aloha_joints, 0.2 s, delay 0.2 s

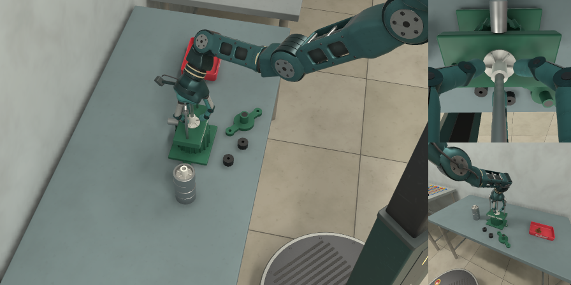R joints -19 36 42 41 -76 88, 521 226 135, 0 0 -100, 20 -98 0, 37, tips 0 -27 152, 23 13 152, -23 13 152. Torso joints 833. Base. Camera -369 773 1363, 50 -35 -79, -57 -82 0
[-0.330, 0.634, 0.732, 0.719, -1.330, 1.533, 0.25, 0.000, -0.027, 0.152, 0.023, 0.013, 0.152, -0.023, 0.013, 0.152, 0.833, 0.000, 0.000, 0.000]

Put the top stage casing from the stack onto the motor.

[-0.334, 0.558, 1.195, 0.677, -1.564, 1.860, 0.49, 0.000, -0.045, 0.152, 0.039, 0.022, 0.152, -0.039, 0.022, 0.152, 0.833, 0.000, 0.000, 0.000]
